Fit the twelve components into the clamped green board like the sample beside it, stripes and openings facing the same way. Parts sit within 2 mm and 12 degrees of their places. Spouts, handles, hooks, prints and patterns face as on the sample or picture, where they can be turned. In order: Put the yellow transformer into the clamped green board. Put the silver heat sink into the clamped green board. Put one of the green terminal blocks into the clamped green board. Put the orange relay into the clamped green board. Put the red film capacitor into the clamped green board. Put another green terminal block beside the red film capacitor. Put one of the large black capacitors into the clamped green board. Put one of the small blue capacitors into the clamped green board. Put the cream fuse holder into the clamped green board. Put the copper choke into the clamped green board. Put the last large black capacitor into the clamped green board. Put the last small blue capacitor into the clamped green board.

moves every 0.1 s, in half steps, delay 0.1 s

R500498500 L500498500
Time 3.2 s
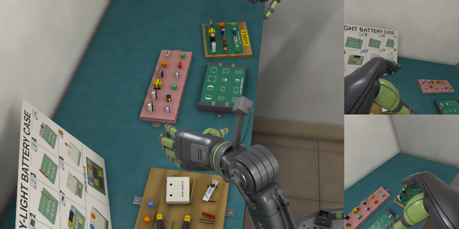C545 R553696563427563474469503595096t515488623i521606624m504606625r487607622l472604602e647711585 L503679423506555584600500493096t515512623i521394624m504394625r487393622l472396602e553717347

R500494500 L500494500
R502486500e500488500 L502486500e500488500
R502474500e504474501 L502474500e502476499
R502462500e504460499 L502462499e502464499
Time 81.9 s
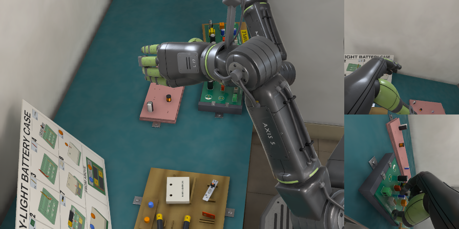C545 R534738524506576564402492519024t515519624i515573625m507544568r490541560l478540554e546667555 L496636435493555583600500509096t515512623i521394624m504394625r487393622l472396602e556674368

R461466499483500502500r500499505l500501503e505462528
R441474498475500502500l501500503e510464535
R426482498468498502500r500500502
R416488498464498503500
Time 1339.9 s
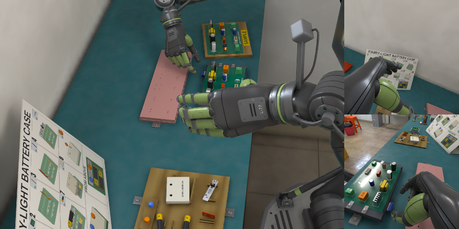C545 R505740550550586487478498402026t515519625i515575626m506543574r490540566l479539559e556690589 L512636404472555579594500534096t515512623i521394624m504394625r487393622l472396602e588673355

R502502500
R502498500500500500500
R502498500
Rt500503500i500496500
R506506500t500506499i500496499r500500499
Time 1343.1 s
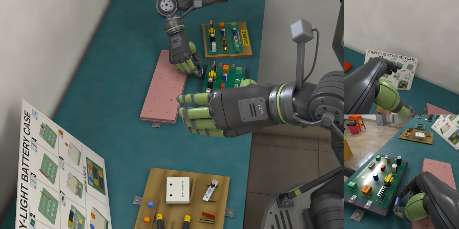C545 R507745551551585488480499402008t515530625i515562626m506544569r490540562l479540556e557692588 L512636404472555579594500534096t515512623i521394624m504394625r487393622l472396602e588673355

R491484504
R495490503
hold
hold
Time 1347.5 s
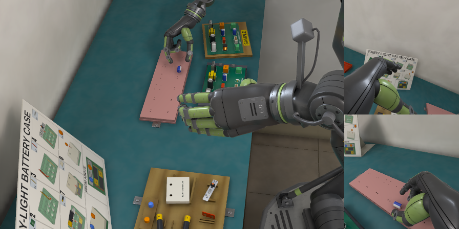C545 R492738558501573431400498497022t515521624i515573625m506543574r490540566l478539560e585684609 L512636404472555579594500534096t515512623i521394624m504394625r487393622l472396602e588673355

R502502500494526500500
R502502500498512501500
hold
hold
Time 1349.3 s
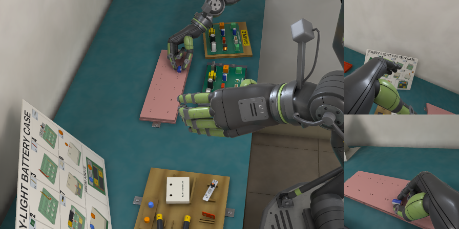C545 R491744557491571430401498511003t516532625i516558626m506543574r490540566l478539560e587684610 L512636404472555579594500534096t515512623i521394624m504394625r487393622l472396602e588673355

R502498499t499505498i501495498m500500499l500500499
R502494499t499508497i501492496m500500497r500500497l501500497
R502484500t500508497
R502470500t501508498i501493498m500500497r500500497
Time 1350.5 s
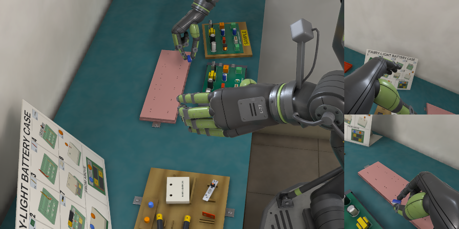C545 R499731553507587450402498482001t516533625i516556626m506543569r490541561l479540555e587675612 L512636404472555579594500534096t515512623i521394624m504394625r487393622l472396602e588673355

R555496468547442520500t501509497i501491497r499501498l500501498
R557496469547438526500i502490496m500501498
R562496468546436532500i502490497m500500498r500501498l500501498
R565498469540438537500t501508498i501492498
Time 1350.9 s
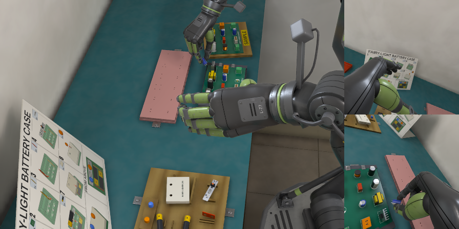C545 R511731547504600492422498438002t516533625i516556626m506545566r490542559l478541553e587674613 L512636404472555579594500534096t515512623i521394624m504394625r487393622l472396602e588673355

R567500469535438542500t501506498i501494498m500499500r501500500l501500500
R565500471530438545500m500500501r500499501l501499501
R562502474523440547500m500500502r500499502l501499502
R559504478516444545500
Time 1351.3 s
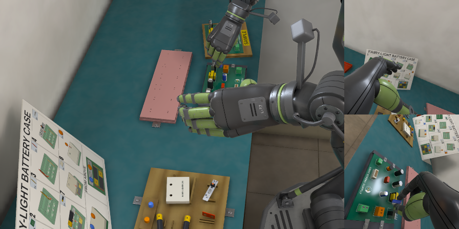C545 R524731542470594513458499409002t516533624i516556626m506544566r490542559l479541553e593670615 L512636404472555579594500534096t515512623i521394624m504394625r487393622l472396602e588673355

R556506481512448544500
R547512485507454539500
R540518487502462533500
R531522491500470527500
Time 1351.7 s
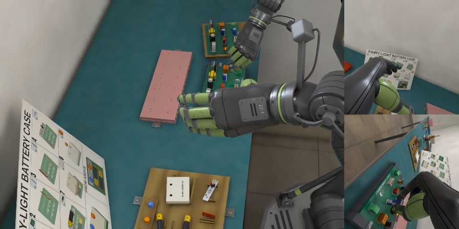C545 R534733538439579503494500400002t516533624i516556626m506544567r490541560l479540554e601662616 L512636404472555579594500534096t515512623i521394624m504394625r487393622l472396602e588673355

R524524494499476520500
R515520498499484512500
R509512498500492506500
R502506499
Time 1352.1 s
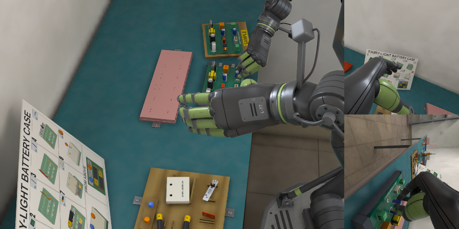C545 R538738536430571493509499400002t516533624i516556626m506544567r490541560l479540554e602661616 L512636404472555579594500534096t515512623i521394624m504394625r487393622l472396602e588673355

hold
hold
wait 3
R500498502
hold
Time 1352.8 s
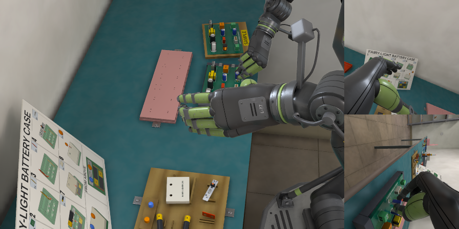C545 R538738536429570493510500400002t516533624i516556626m506544567r490541560l479540554e602662616 L512636404472555579594500534096t515512623i521394624m504394625r487393622l472396602e588673355

hold
hold
R500500500498504501500
R500500498494510500500
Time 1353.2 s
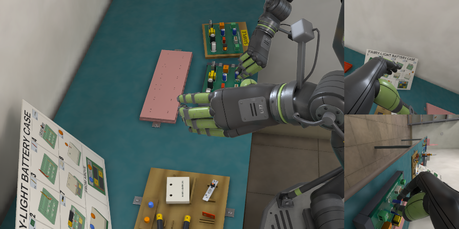C545 R538738536429570493509500400002t516533624i516556626m506544567r490541560l479540554e602662616 L512636404472555579594500534096t515512623i521394624m504394625r487393622l472396602e588673355

R503500497491514502500
R503500497489516501500
R503500495489514501500
R503502497493508502500
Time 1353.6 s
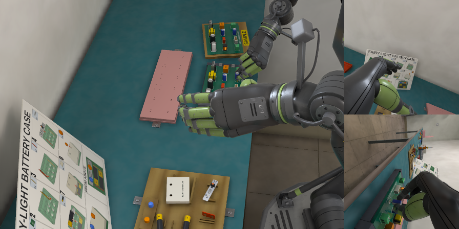C545 R538739536428569496501494400002t516533624i516556626m506544567r490541560l479540554e602663616 L512636404472555579594500534096t515512623i521394624m504394625r487393622l472396602e588673355

R500504498
R500506500
R502506500
R501506502
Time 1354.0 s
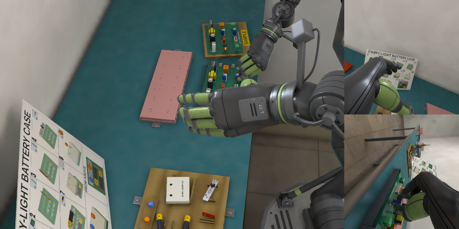C545 R538740535427569496497492400002t516533624i516556626m506544567r490541560l479540554e601664616 L512636404472555579594500534096t515512623i521394624m504394625r487393622l472396602e588673355

R500498500
hold
R500498502
hold
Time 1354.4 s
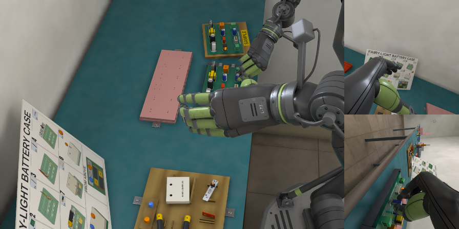C545 R538740535427569496497492400002t516534624i516556626m506544567r490541560l479540554e601664616 L512636404472555579594500534096t515512623i521394624m504394625r487393622l472396602e588673355

hold
hold
hold
R500496500
R500494500
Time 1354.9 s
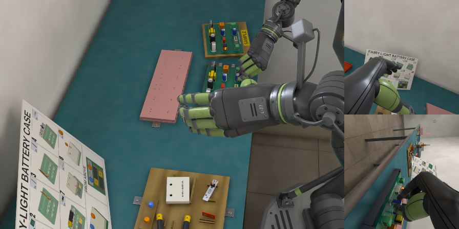C545 R538740535427569496497492400002t516534624i516556626m506544567r490541560l479540554e601664616 L512636404472555579594500534096t515512623i521394624m504394625r487393622l472396602e588673355

R501496502499500496500
R501498502500500494500
R501500502499500496500
R500504500
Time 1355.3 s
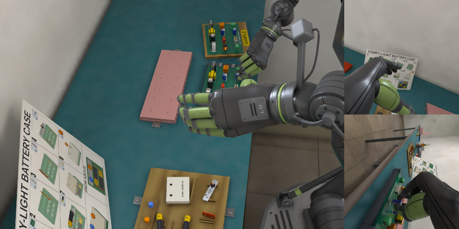C545 R538739536429570496497491400002t516534624i516556626m506544567r490541560l479540554e602664616 L512636404472555579594500534096t515512623i521394624m504394625r487393622l472396602e588673355

R500506500
R502506500
R502506500
R502506500
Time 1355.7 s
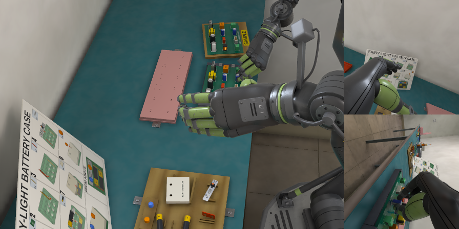C545 R538740536430571496497491400002t516534624i516556626m506544567r490541560l479540554e601664616 L512636404472555579594500534096t515512623i521394624m504394625r487393622l472396602e588673355

hold
hold
R500500500t501504500i500495499m500500501
Rt500501500i500498500m500500501
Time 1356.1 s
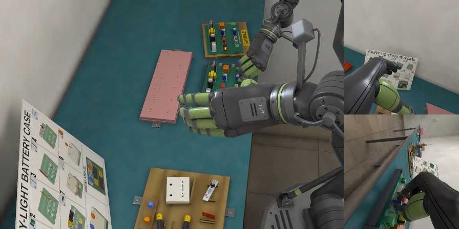C545 R538741535429571496497491400002t515534624i516556626m506544567r490541560l479540554e601665616 L512636404472555579594500534096t515512623i521394624m504394625r487393622l472396602e588673355

R501500502t500499500i500501500m500500499
R501498502t500497499i500503499m500500499
R500494502t500495499i500505499
R500488500t500493500i499510499m500500502r500500502l500500502
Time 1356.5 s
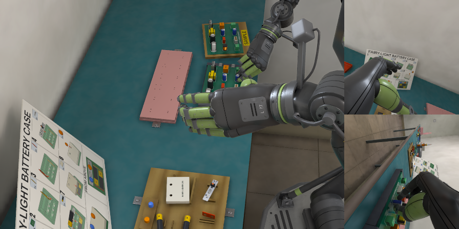C545 R538741536430571496497491400004t515532624i516558626m506544567r490541560l479540554e601664616 L512636404472555579594500534096t515512623i521394624m504394625r487393622l472396602e588673355

R500476500t500497501i499507500m500501503l500499504
R501466502t500500501m500501504l500499504
R504456507t500502500m500500502r500500502
R506450516i500499500m500500502r500500502l500500502
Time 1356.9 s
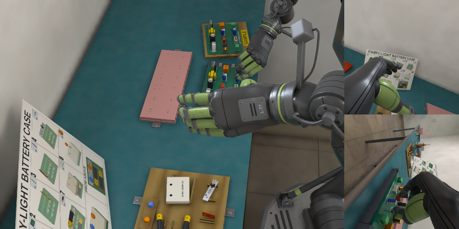C545 R538737536430571496497491400013t515527625i515566625m507545570r490541562l478539558e603662616 L512636404472555579594500534096t515512623i521394624m504394625r487393622l472396602e588673355

R512448528m500500502r500500502
R515446541r500500502
R518446552
R523450555m500499501r500499501
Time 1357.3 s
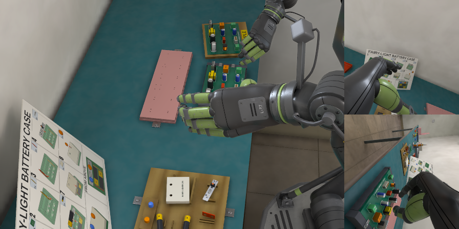C545 R540726542430571496497491400011t515529624i515565626m507545572r490541564l478539560e614651616 L512636404472555579594500534096t515512623i521394624m504394625r487393622l472396602e588673355

R525454556r500499501
R523460555
R520472552m500500501
R517482548
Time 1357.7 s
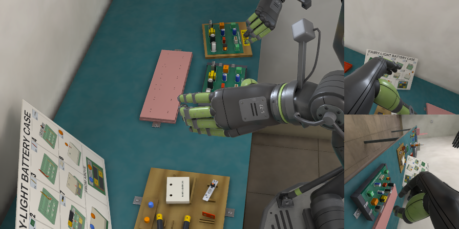C545 R546716554429571496497491400011t515529624i515565626m507544573r490540566l478539560e635644610 L512636404472555579594500534096t515512623i521394624m504394625r487393622l472396602e588673355

R512492534
R507498522
R503500511
hold
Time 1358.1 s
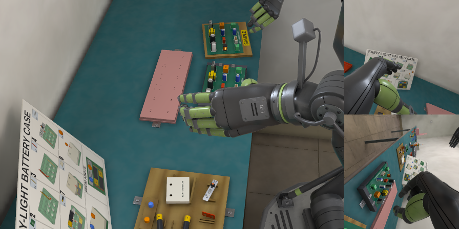C545 R549713561429571495497491400011t515529624i515565626m507544574r490540566l478539560e643644607 L513636404472555579594500534096t515512623i521394624m504394625r487393622l472396602e588673355

hold
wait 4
R498500500
hold
hold
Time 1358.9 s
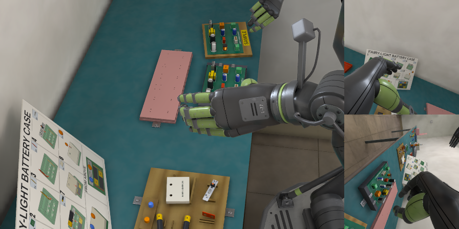C545 R549713562429571496497491400011t515529624i515565626m507544574r490540566l478539560e644644607 L512636404472555579594500534096t515512623i521394624m504394625r487393622l472396602e588673355

hold
Rt500488500i500512500
Rt500476500i500524500
Rt500476500i499524500
Ri500515500
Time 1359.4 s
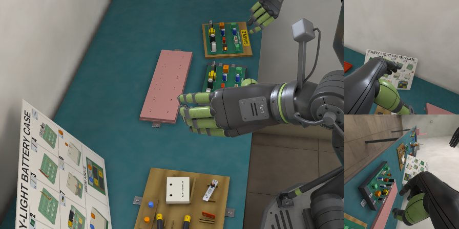C545 R549714562430571496497491400026t515519625i515576626m507544574r490540566l478539560e643644607 L512636404472555579594500534096t515512623i521394624m504394625r487393622l472396602e588673355

hold
hold
hold
hold
